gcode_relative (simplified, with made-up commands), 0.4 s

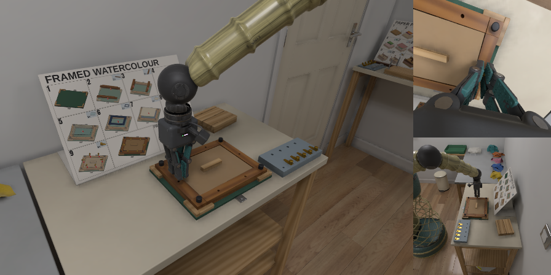R 746 -6 871, 0 0 -100, 3 100 0, 6. Camera 289 323 1316, 63 -58 -52, -65 -76 5

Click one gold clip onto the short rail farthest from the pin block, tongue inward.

G91 G1 X0.5 Y0.8 Z-5.3 A-0.3 B0.2 C-0.5 S6.2
